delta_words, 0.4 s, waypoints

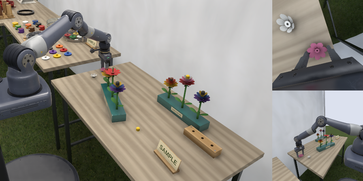R -166 852 1705, 0 100 1, -48 -1 88, 63. Base. Camera 876, 3 51 86, 100 -6 0

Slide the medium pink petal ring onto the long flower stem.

R right 31 up 93 near 83 close 2 B500500500
